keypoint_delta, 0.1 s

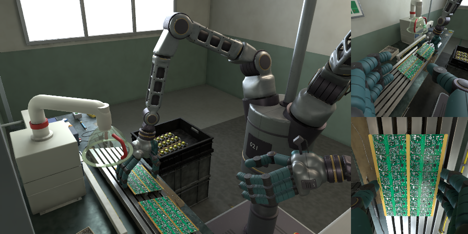R -191 919 1143, -21 97 -14, -80 -25 -54, 164, tips 0 -101 232, 37 92 235, 0 91 235, -37 91 235. L 262 585 748, -88 34 33, 35 0 94, 99, tips 0 65 232, 37 -62 234, 0 -63 234, -37 -62 234. Camera 1749, 0 44 90, 100 -1 0

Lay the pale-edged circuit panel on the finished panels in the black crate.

R509486507487497491510501509t500518502i500491501m500491501r500491501 L500500500502500504499499496t500500500i500500500m500500500r500500500
